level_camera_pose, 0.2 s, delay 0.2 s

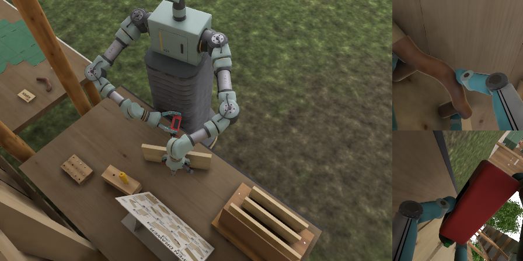R -100 1316 818, 89 43 -14, 43 -90 -4, 82, tips 0 -10 144, 64 43 148, -49 36 151. L -82 1300 560, -10 100 1, -16 0 -99, 85, tips 0 3 143, 60 -40 147, -65 -41 147. Base. Camera 2141, 2 86 52, 100 -2 0
R475829455589543486543410496082t500500500i500500500m500500500 L479825390490600501484500401085t500500500i500500500m500500500 B500500500

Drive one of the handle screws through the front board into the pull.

R475829452589543486543410496068t500533473i473474505m521474499 L479825390490600501484500401071t500473478i470523502m529523504
